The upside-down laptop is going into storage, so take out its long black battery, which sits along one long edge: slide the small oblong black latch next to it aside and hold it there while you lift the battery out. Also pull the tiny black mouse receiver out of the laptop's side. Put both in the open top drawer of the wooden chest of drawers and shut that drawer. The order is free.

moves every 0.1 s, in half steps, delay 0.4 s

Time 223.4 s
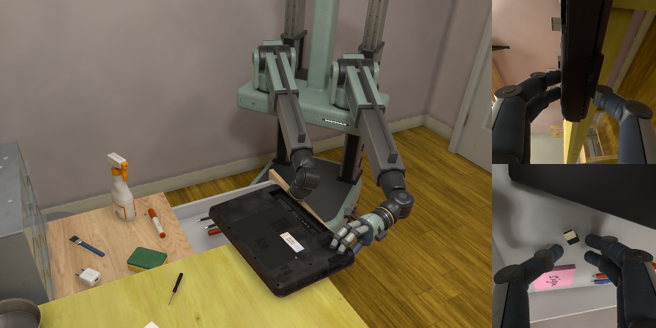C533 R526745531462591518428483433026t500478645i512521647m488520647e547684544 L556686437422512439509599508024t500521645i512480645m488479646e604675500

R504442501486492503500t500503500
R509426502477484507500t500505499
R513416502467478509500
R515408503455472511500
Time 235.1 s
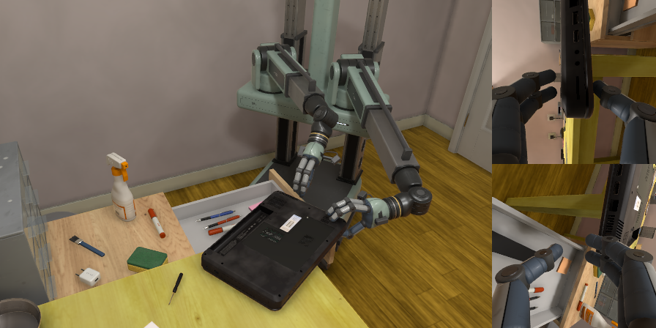C533 R543690506465561429473421445027t500478646i512522647m488521647e558652574 L558686464404512477512599503041t500530645i512471647m488472646e616675503

Lt500496500i500505500m500499500
Lt500500501i500501500m500501500
R498498498 Lt500486495i500511496m500513496
Lt500471486i500523490m500524491
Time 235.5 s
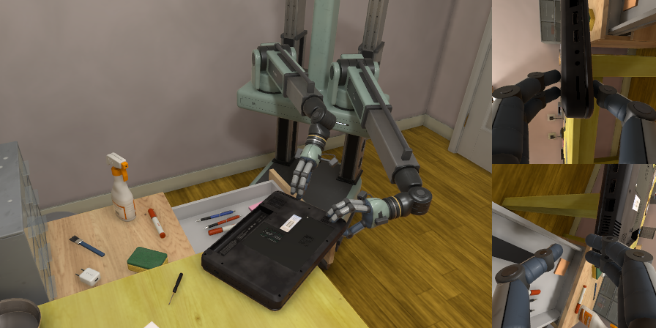C533 R540690502465561429473421445027t500478646i512522647m488521647e556652570 L558686464404512477512599503032t500525645i512477647m488476647e616675503

Lt500462477i500531485m500531486
Lt500464479i500530486m500530487
Lt500464479i500531486m500530487
hold
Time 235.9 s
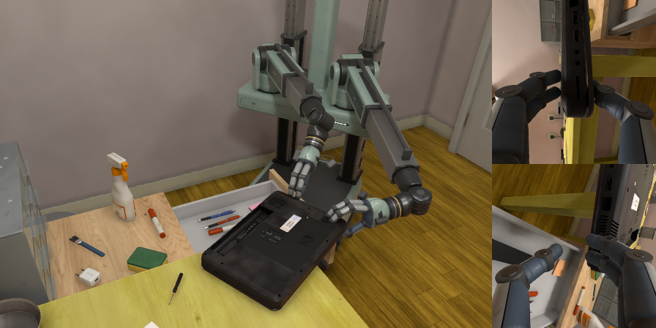C533 R538690500465561429473421445027t500478646i512522647m488521647e555652568 L558686464404512477512599503029t500523646i512478647m488477646e616675503

hold
hold
R495498497 L498498502
R486498493502498498500 L497498507500498498500
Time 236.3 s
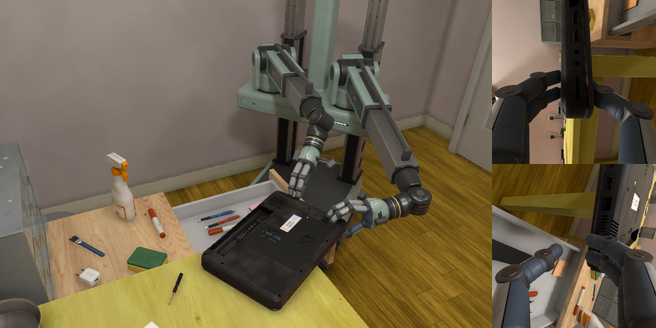C533 R538690500465561429473421445027t500478646i512522647m488521647e555652568 L558686464403512477511599503025t500521644i512479646m488478646e615675503

R470498492502494498500 L493498516500496498500
R456496495500488500500 L485498526500492498500
R443496499500484500500 L478498535500490498500
R433498501500480500500 L471498540500486498500
R427500502500478500500 L468498545500486498500
R425500501500476500500m500504502 L467498547500486498500
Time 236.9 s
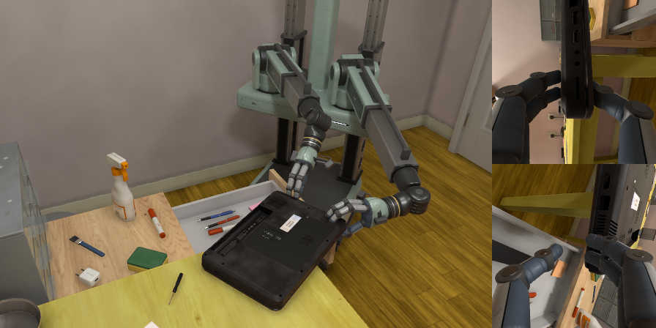C533 R536690499467562429474421444026t500478646i512522647m488520646e553652567 L558686465404512475511599503025t500521644i512479646m488478646e615675504

R426502497498474500500 L464498546500486498500
R425502493496472501500m500505502 L462498544500484498500
R426502486494472501500 L459498541500484498500
R425502482494470499500 L455498538500482498500
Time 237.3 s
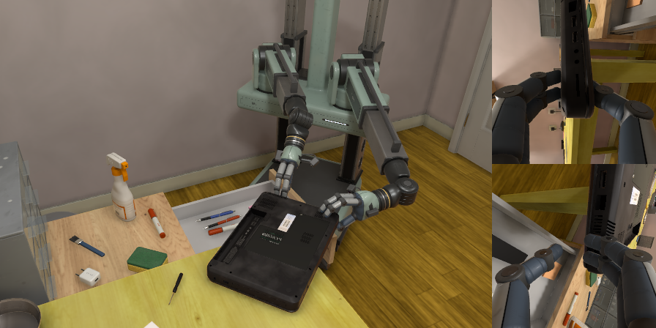C533 R528689499473562426479421442025t500478646i512520646m488518646e542652569 L555686470406512468511599504025t500521644i512479646m488478645e611675514

R426500478492470500500i500502501m500505501 L452498536500484498500
R426500476492468500500i500503501 L452498534500484498500
R427500472490470500500 L449498531500482500500
R428500467488470500500m500501500 L446498527500482498500
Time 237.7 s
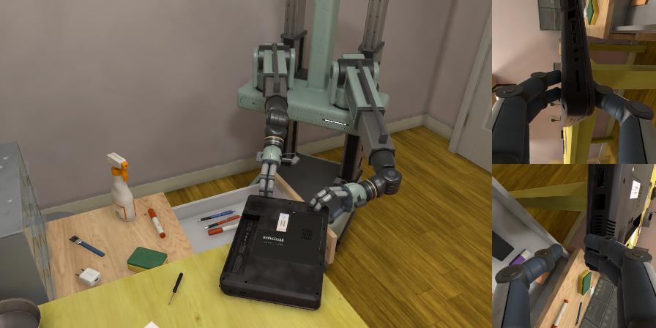C533 R515690498486560421490420441026t500478646i512520646m488520647e527653571 L548686477410512458511599505025t500521644i512480646m488479645e605674526

R431500461484472499500i500504501 L445498523500482498500
R432502457482472500500m500499500 L443498520500482498500
R433502452481472498500i500505502m500498500 L440498518500482498500i500532485m500528489
R435502452481474498500i500506502 L440498516500482498500
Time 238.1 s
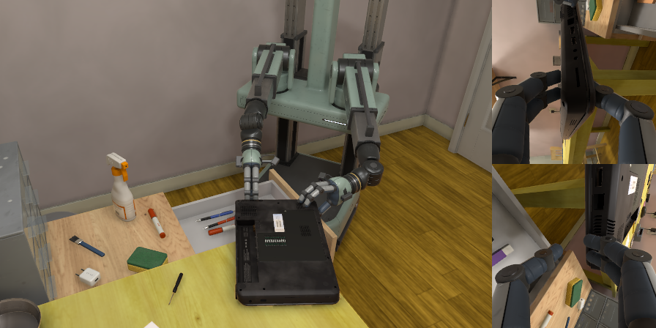C533 R504690494501556417500417444027t500478646i512519646m488523647e510655570 L541686481415512448510599507025t500521644i512479646m488479645e596674536

R442500456481476498500i500506502 L446498515498484498500
R452500463483480497500i500507503 L456498513498486498500
R468500474 L469498510
R482498483494494499500i500508503 L481498508500496498500
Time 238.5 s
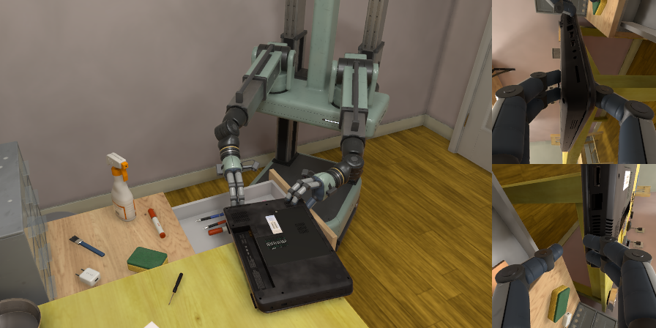C533 R494691487515548414507413452026t500478646i512519646m488522647e494659565 L532686484422512439509599508025t500521644i512479646m488479645e587674544

Ri500509503
Ri500509502
Ri500510502
L499498504
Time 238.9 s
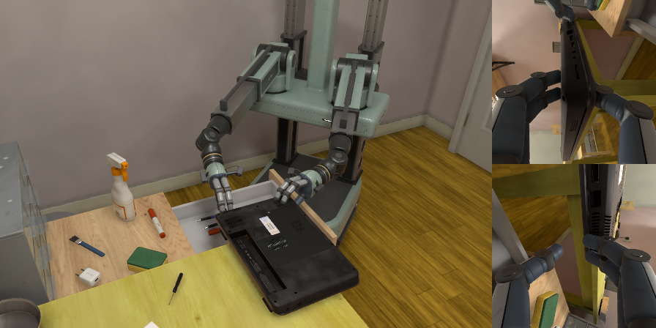C533 R487691482524541412511409460026t500478646i512518646m488521647e482663559 L526686485427512432508599509025t500521644i512479646m488479645e578674549

R497498507t500506500i500497501m500494500 Lt500480492i500517494m500514496
R492498522i500496501 Lt500500499i500501500m500501500
R488498541502502498500t500506500i500495500m500494500 L498498502t500502500i500498500m500498500
R486502560505508495500t500505498i500495498m500496498 Lt500504500i500496500m500496500
R495504575509518492500t500512495i500490496m500490496 L500498500t500510500i500488499m500490500
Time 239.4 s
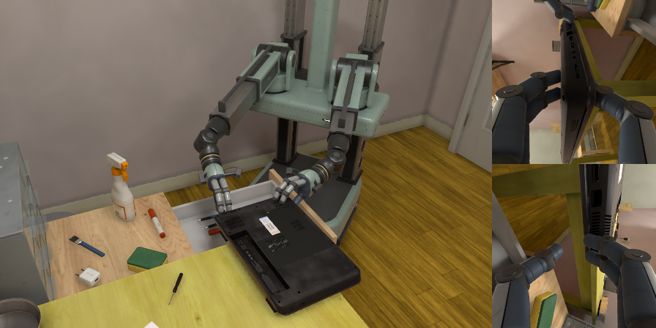C533 R486691482525540412511409461026t500478646i512519646m488521647e480664559 L525686485428512432508599509025t500521644i512479647m488479645e577673550

R506508582514528489500t500501500i500499500m500499500 Lt500525501i500474499m500474501
R517510586518538486500 L503498504t500528501i500472500m500472501
R526512587519542484500 L506498511502500498500
R528514588521546484500 L514498528505500495500i500490500m500490500
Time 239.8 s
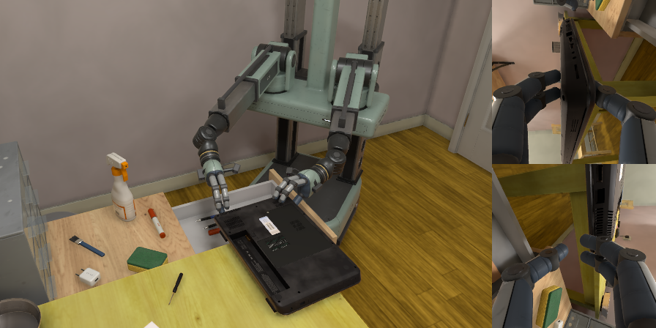C533 R484691488523541412509409460013t500485645i512514646m488514646e480664564 L525686485427512432509599509032t500525645i512476647m488476645e577673550

R528514590521546484500 L524496546509500492500
R530514590521546482500 L531496561512500489500
R530514588521546482500 L536496568514500489500
R529514586523548481500 L533496565521494492500
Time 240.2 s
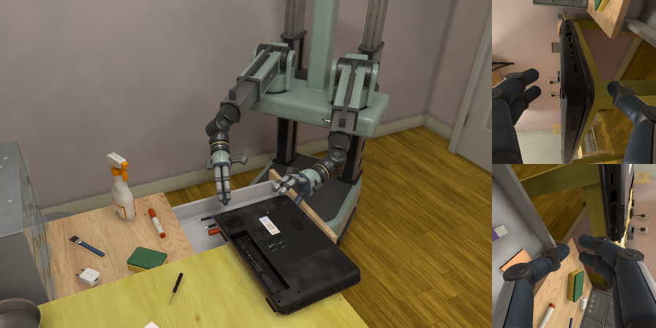C533 R487693502509549413493413451011t500486645i512514647m488513647e489662577 L526686486427513433510599509086t500552646i512449647m488449647e577673550

R528514586523548481500 L527496556533488500500
R522512581521546484500 L517496542546478507500
R521510573518540486500 L508494529560470514500
R515508554512530489500 L504494520567464521500
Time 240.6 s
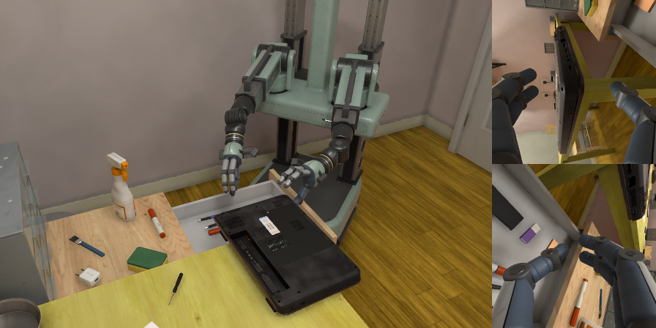C533 R491696517493559419471421446012t500485645i512514647m488514647e501659589 L531686496428522434515598516090t500554646i512447647m488447647e581669558

L503494514571458527500
R503502514504508497500 L500496508569452531500
L496494503564444536500
L493494497558434543500
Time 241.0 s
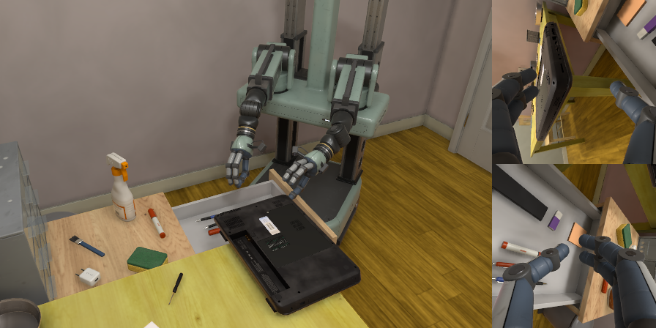C533 R495699529481568429453430446012t500485645i512514647m488514647e512656597 L533686502434534433510592537090t500554646i512447647m488447647e581662566

L489492494551426549500
L488492492545420552500
L486492491540418555500
L485492487534420556500
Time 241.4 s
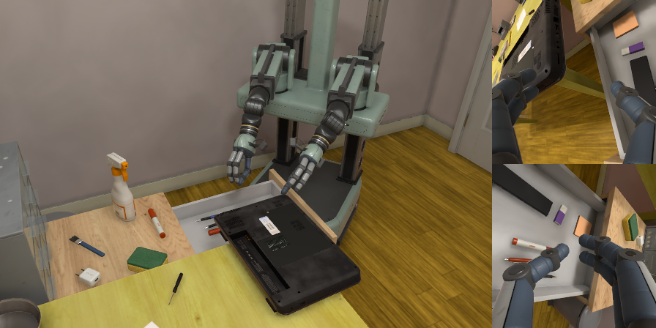C533 R495699533478570432447433448012t500485645i512514647m488514647e514656599 L534686504445551434478567571090t500554646i512447647m488447647e577655567

L484492481527426554500
L482492471519440545500
L479494455513458532500
L479496447508474519500
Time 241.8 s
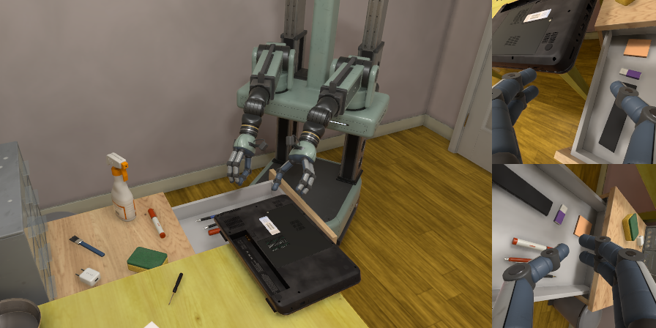C533 R495699533478570433447433448012t500485645i512514647m488514647e514655599 L532685502460556427433536564090t500554646i512447647m488447647e569652569

L481498445
L485498456
L491498473
hold
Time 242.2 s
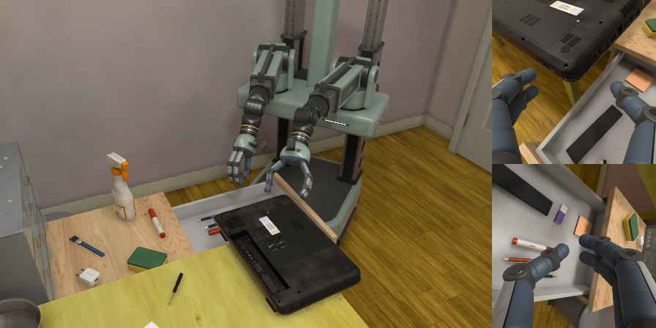C533 R495699533478570433447433448012t500485645i512514647m488514647e514655599 L529684497471556422410512542090t500554646i512447647m488447647e560651567

hold
hold
hold
hold
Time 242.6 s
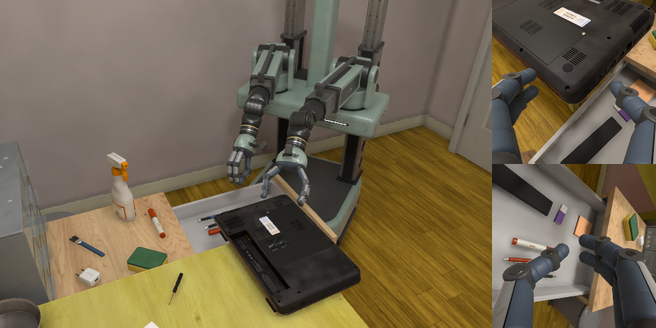C533 R495699533478570433447433448012t500485645i512514647m488514647e514655599 L527684490473556422408509538090t500554646i512447647m488447647e556650560

L502500500
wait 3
L496498491
L492498479
L489498464498498500500
L488498449
L487500437496498501500
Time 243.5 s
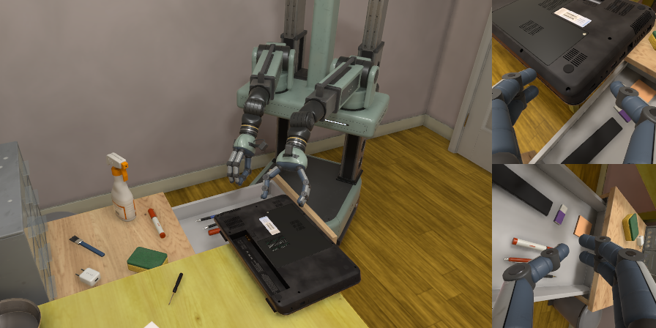C533 R495699533478570433447433448012t500485645i512514647m488514647e514655599 L527684490473556422408509538090t500554646i512447647m488447647e556651559

L487502425495498503500i500503500
L487502417493498504500t500498500
L489502415t500497500i500503500
L489502413492498502500
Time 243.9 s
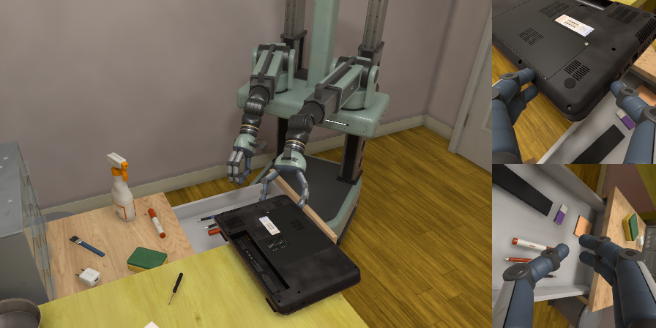C533 R495699533478570433447433448012t500485645i512514647m488514647e514655599 L526684485473555421408509538091t500554646i512445647m488447647e555651555

L491502412t500496500i500503500
L489502413492498502500
L489502415492500502500t500495501
L491502424492500502500i500503501
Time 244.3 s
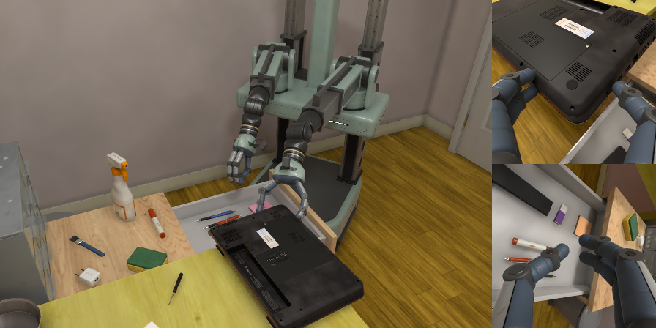C533 R495699533478570433447433448012t500485645i512514647m488514647e514655599 L523684472473552419407509536093t500556645i512446646m488447647e552652545

L493502436t500495501m500502500
L495502456496498501500t500495501
hold
Li500502500
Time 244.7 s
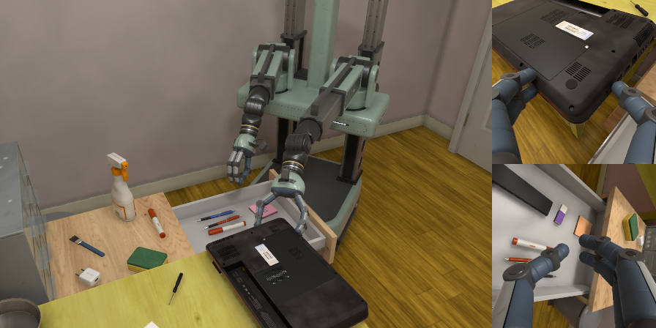C533 R495699533478570433447433448012t500485645i512514647m488514647e514655599 L522684458474549417407509535092t500556645i512447646m488446647e549654532

L500500498500500500500m500502500
Lm500503500
hold
hold
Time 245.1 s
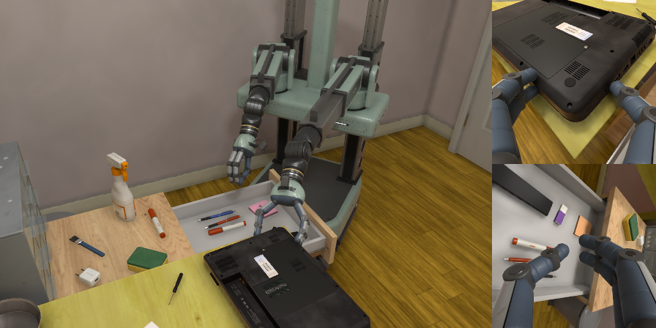C533 R495699533478570433447433448012t500485645i512514647m488514647e514655599 L521684451474547416407510534090t500554646i512447647m488446646e548655525

L497502484498500500500t500496500i500501500
L496502468496500501500
L493502453494498501500
L493502444492498502500m500502501
L491502443492498502500t500497500
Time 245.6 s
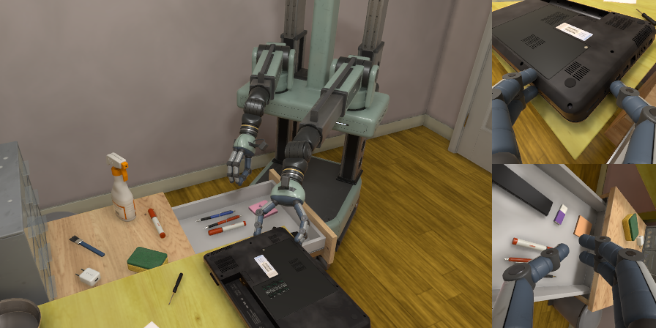C533 R495699533478570433447433448012t500485645i512514647m488514647e514655599 L521684451473547416407509535090t500554646i512448647m488447646e548655525

L493502444492500502500i500499500m500503501
L495498464496500501500
L502492487500500500500t500498500
L507482517506500499500
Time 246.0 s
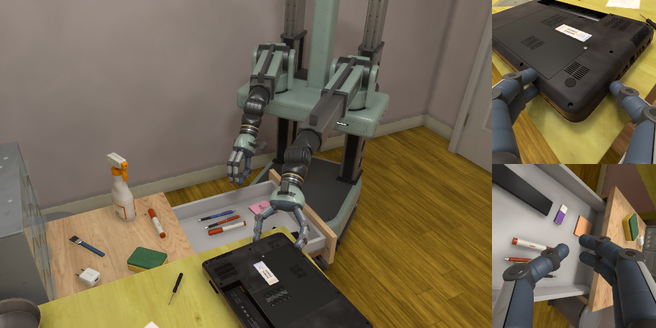C533 R495699533478570433447433448012t500485645i512514647m488514647e514655599 L520684445474544414406510534089t500553646i512448647m488447646e547656520

L512472540509500496500t500499500
L515466554513500495500t500501500m500501500
L515466556513500495500t500502500m500499500
L512474540t500502500m500498500
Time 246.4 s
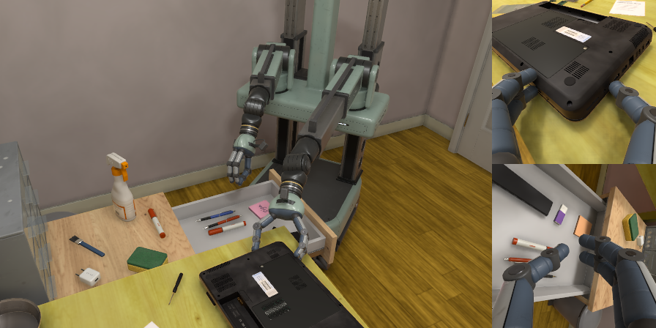C533 R495700533478570433447433448012t500485645i512514647m488514647e514655599 L519684438474542413406510533089t500553645i512447647m488447647e546658514

L506486521506500499500t500502500
hold
hold
hold
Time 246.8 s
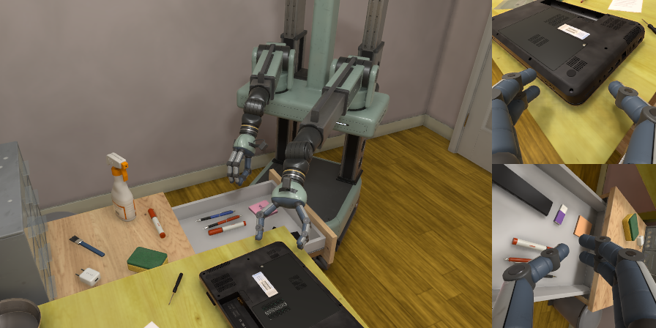C533 R495699533478570433447433448012t500485645i512514647m488514647e514655599 L521680445474547416406509534087t500552645i512447647m488449647e548651520

R502498502 L528492509502498500500
R505500503502498502500 L558484517504496499500
R514502507505494507500 L593476528506492501500
R523504512511490514500 L615472534507490503500
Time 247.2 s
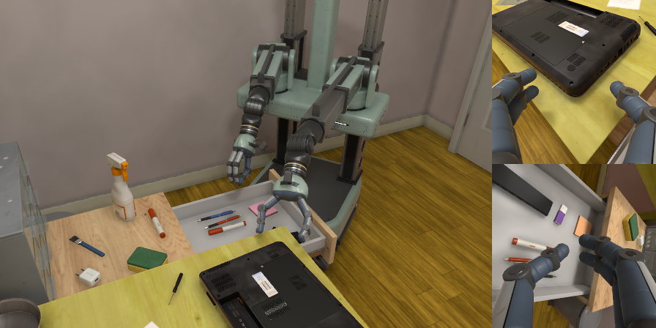C533 R495700533478570433447433448012t500485645i512514647m488514647e514655599 L522678448475550417406509534089t500554646i512447647m488447647e548648521

R535508520515484522500 L632468539509488502500
R546512527520478529500 L643466541509488502500
R556514534525474534500 L647466542511488502500
R560516537528472537500 L649466543511488502500
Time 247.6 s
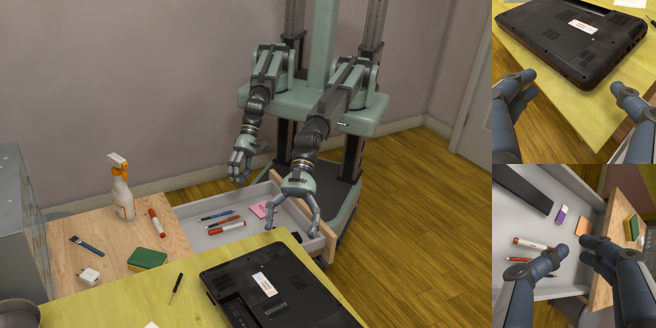C533 R496700533478571433448433447012t500485645i512514647m488514647e515655599 L530677450476551417406509532089t500554646i512447647m488447647e554646524

R565516538528472539500 L649466543511488502500
R567518540530472539500 L649466541509488502500
R569518541532472538500 L647466542509486502500
R572520543536472536500 L647464542509486502500
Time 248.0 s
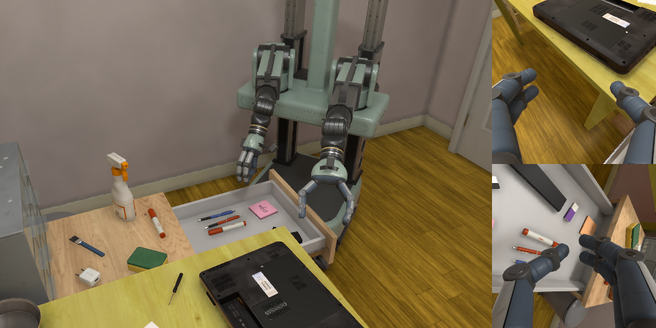C533 R503702537474574438464433435012t500485645i512514647m488514647e522656600 L552672457481555419404506526089t500554646i512447647m488447647e571640530

R576520544536472536500 L643466543511488502500
R578522543537472533500 L637466540509488502500
R580522545537472533500 L621472535509490502500
R583524549539472531500 L602476529507490503500
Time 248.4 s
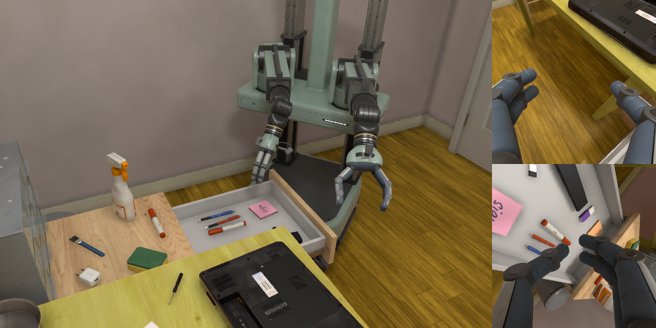C533 R514705544467577446490440421012t500485645i512514647m488514647e533656602 L577667464485559420402503520089t500554646i512447647m488447647e589634536

R586524550540472529500 L567484519
R588526552540474529500
R586532550540476525500
R581538547537478523500
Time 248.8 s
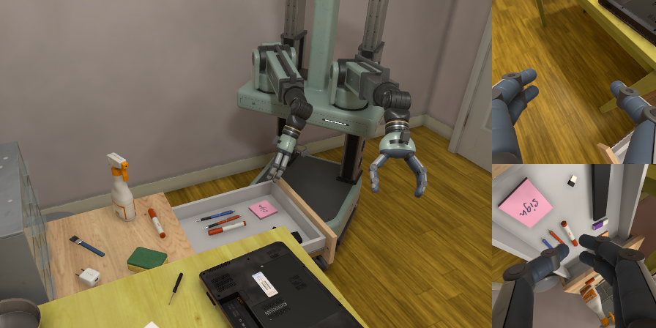C533 R526709551459580456514458410012t500485645i512514647m488514647e547658603 L599661470490563423401500514089t500554646i512447647m488447647e606629542

R569550539530484516500
R555560532523488512500
R541570522
R532576516507496503500
